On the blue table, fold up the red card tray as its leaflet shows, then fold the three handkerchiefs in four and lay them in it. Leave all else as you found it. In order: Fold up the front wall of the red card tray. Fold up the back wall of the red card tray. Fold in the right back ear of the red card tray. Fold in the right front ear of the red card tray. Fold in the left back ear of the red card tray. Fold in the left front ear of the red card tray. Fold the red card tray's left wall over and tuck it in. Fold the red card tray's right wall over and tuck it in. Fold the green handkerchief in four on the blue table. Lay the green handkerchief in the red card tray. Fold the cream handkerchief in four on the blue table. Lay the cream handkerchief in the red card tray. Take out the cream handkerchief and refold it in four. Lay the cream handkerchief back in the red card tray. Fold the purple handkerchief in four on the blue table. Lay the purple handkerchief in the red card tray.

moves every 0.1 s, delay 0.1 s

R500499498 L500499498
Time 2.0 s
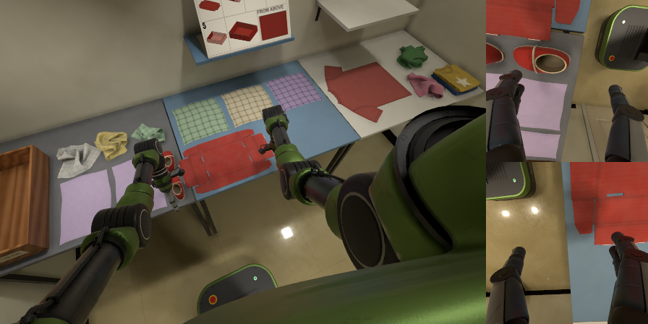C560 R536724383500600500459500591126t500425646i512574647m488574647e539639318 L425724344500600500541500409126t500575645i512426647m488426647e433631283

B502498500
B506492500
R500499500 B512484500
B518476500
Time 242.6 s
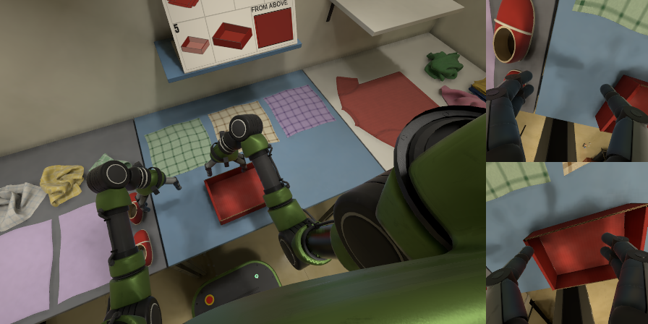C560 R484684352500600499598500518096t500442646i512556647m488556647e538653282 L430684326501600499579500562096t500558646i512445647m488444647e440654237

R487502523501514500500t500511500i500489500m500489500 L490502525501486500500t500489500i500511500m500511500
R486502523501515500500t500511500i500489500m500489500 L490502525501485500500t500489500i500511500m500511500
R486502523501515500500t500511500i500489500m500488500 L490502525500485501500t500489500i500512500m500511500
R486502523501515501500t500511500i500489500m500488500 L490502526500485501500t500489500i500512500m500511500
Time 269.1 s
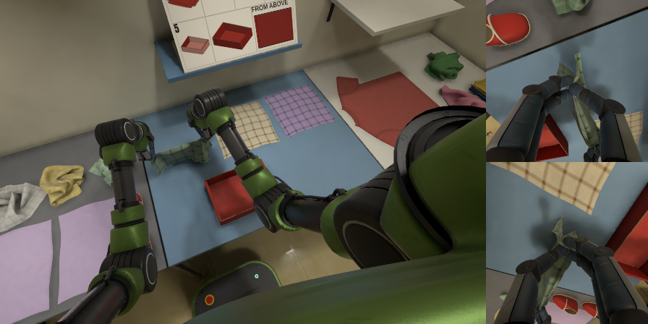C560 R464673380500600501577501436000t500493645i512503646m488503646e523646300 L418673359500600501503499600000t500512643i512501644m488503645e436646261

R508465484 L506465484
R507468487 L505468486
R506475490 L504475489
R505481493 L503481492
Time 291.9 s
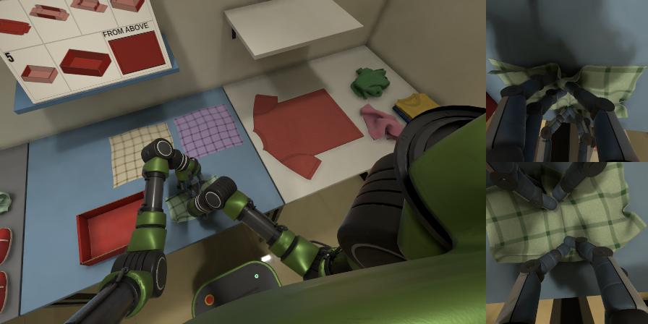C560 R464705322493596527591496541000t500499644i512503647m488520645e552654262 L453705339507596473591505540000t500504645i512480645m488494648e441646262

R500503499m500483495 Li500518494
Rt500518488 Li500512496
Lt500476485
L500503499
hold
R500504499
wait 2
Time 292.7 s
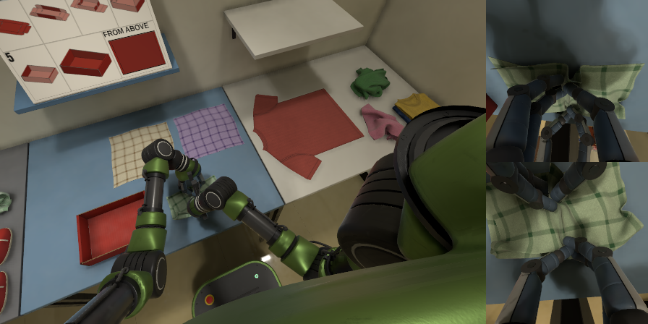C560 R463705322492596527591496541000t500502642i512503647m488514644e552654262 L454705339507596473591505540000t500502644i512487643m488494648e441646262

R501503499 L500504498
L500503498
hold
hold
hold
hold
R500504499
hold
R500503499
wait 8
R501499499 L500499498
R501494499 L500495498
R501490499 L500490499
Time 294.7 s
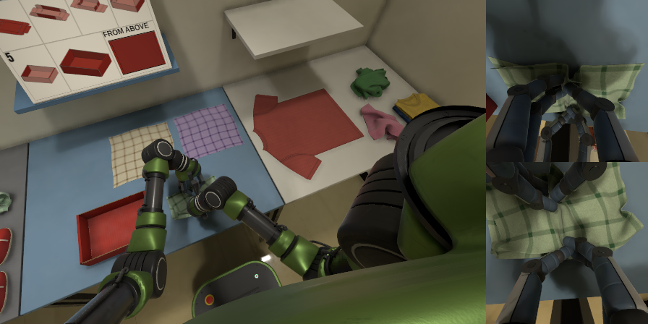C560 R464705322492596527591496541000t500502642i512503647m488513644e552654262 L454705339507596473591505540000t500502644i512487643m488494648e441646261

R501487498t500516491i500481490m500494498 L500487499t500479487i500509497m500523488
R500486498t500516490i500481490m500493497 L501486499t500484491i500504499m500518491
R500486499t500517489i500479489m500492497 L501487498t500489495i500500501m500514494
Rt500517488 L500490499
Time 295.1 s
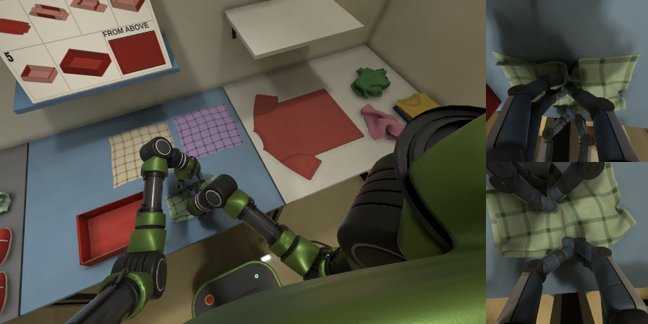C560 R464701322492596527591496541000t500504642i512501646m488510643e553654262 L454701339507596473592505540000t500502644i512487644m488494648e441647260

R500495500m500491496
Rt500514489i500483489
Rt500512491i500485490m500493497 Li500502499
Rt500506495i500490494m500498500
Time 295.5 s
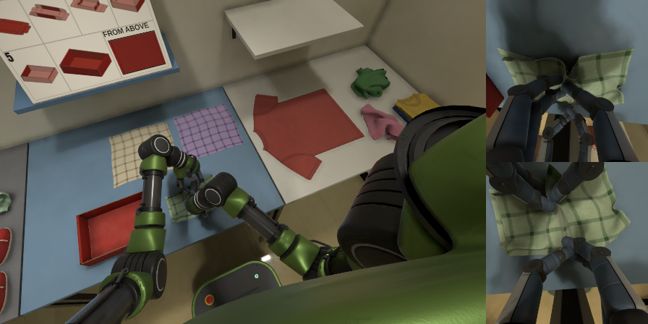C560 R464699322492596527591496541000t500504641i512500646m488510643e553654262 L454699339507596473592505540000t500502645i512486645m488494648e441647261

Rt500503497i500494496m500501501 L501500499
R502499498t500492501i500504500m500508502 L501503499
R503499498t500477504i500518502m500519503 L501507499
R504498498t500459504i500532503m500526503 L500509499
R505498498m500521502 L500510499
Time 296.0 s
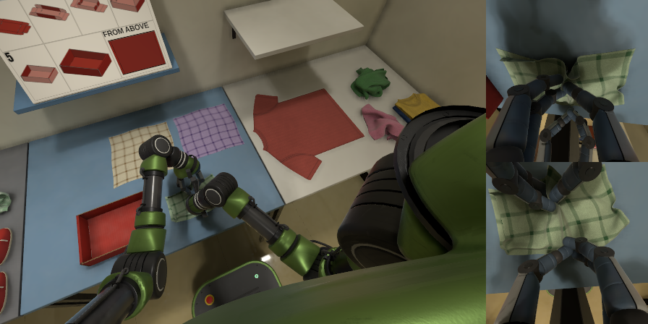C560 R464699322492596527591496541000t500497641i512504645m488517645e553654262 L454700339507596473592505540000t500502645i512486645m488494648e441647261

R505498498t500476500i500524500 L500510500
R505498498t500491500 L501509499
Rt500497500 L501506499
L500503499
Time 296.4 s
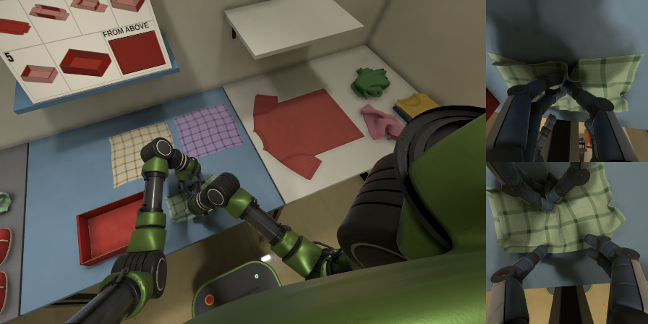C560 R466698321492596527591496541059t500460645i512536648m488537647e554654261 L454704339507596472592505540000t500502645i512486645m488494648e441646261

hold
Ri500500499
Rt500501500i500499499
hold
Lt500499498i500497501m500505497
Lt500518501i500487502m500486499
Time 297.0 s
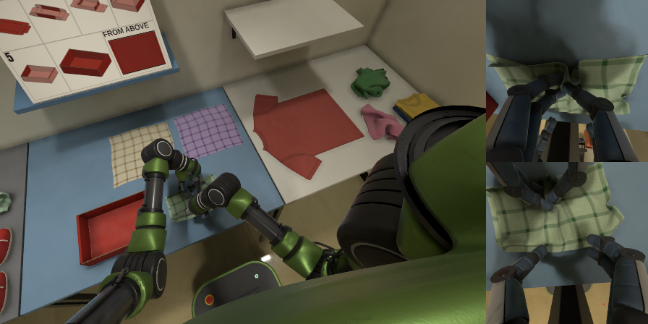C560 R466698321492596527591496541060t500460645i512538647m488538647e554654261 L454705339507596473592505540000t500502645i512486645m488494648e441647261

Lt500527501i500481502m500475499
Lt500531501m500477499
Lt500520500i500486501m500482500
Li500490500m500491499
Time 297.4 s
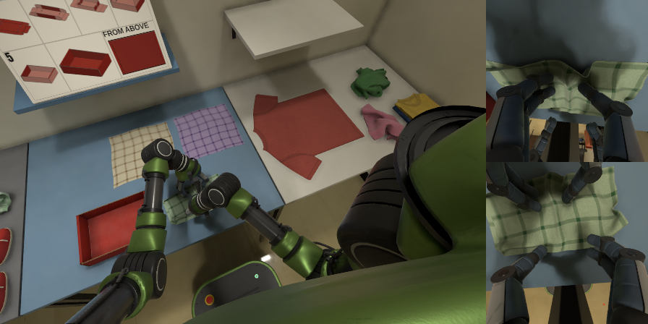C560 R466698321492596527591496541060t500460645i512538647m488538647e554654261 L454705339507596473592505540041t500529646i512470646m488473647e441647261

Lt500504500i500492500
hold
L501501499i500499500m500499500
Li500503500
L501502499i500504500
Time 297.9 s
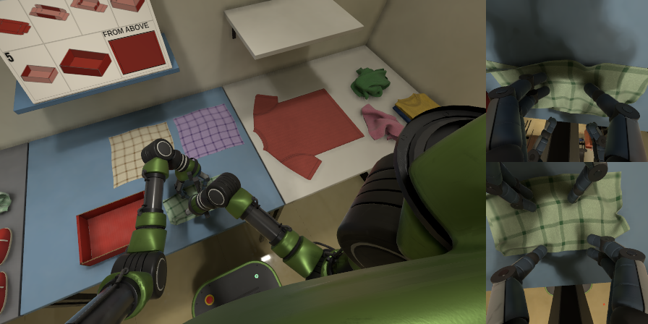C560 R466698321492596527591496541060t500460645i512538647m488538647e554654261 L454705339507596473592505540053t500535645i512463646m488466646e441646261

Li500504500
Li500504500
Lt500502500
L500501499i500503500
Li500503500
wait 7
Li500501501
hold
hold
hold
L500495500t500496500i500506500m500505500
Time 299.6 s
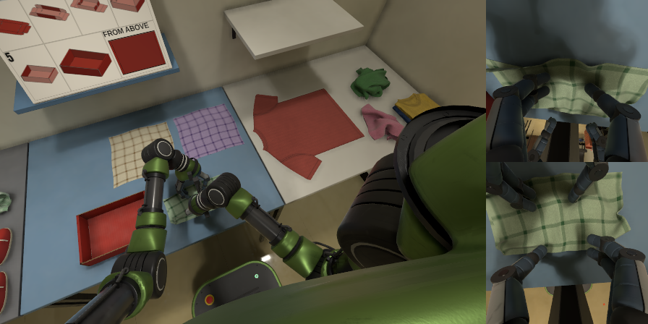C560 R466698321492596527591496541060t500460645i512538647m488538647e554654261 L454705339507596473592505540052t500536645i512467647m488466646e441646261

L499489500t500495500
L495480501501500500500
L489473500502500500500t500499500i500502499m500501500
L477471495504499501500t500490498i500508498m500508499
